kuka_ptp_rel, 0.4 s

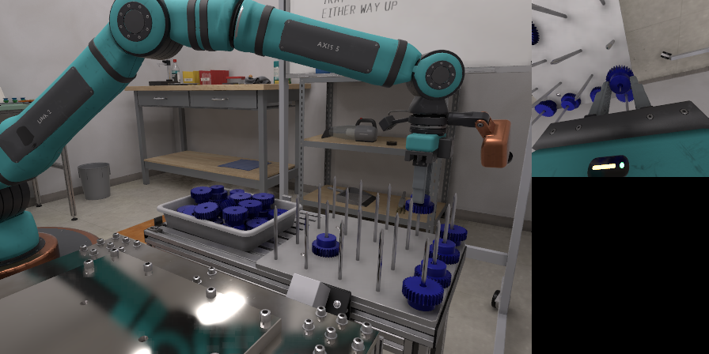R joints -7 47 59 0 74 26, 1061 114 88, 0 0 -100, 34 94 0, 35. Camera 960 -615 300, -27 93 -25, 96 28 -1

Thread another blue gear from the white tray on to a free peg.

PTP_REL {A1 0.06, A2 0.80, A3 2.51, A4 0.21, A5 -3.84, A6 -0.13}
GRIP(48.5)
